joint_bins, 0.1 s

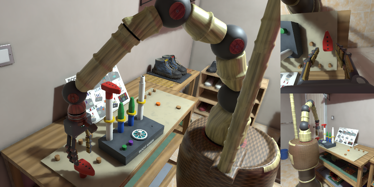R joints -44 22 33 83 0 43 42, 460 417 126, -1 -2 -100, -5 100 -1, 64. Torso joints 252. Camera -84 816 741, 51 -73 -45, -80 -60 6

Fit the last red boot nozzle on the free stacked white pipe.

128 129 128 128 128 127 128 124 128
